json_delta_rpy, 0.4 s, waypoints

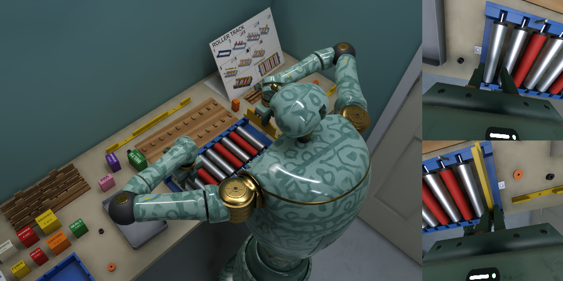R 370 -184 976, 0 -1 -100, 12 -99 1, 7. L 334 233 947, 0 0 -100, 10 -99 0, 36. Base. Camera -296 609 2134, 49 -38 -79, -59 -80 1

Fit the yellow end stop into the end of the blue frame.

{"right": {"position": {"x": 0.2, "y": -0.1, "z": -4.9}, "rotation": {"roll": -0.1, "pitch": -0.1, "yaw": 0.0}, "grip": 0.00}, "left": {"position": {"x": 50.9, "y": 2.7, "z": 22.7}, "rotation": {"roll": 4.4, "pitch": -2.4, "yaw": -13.4}, "grip": 0.20}}
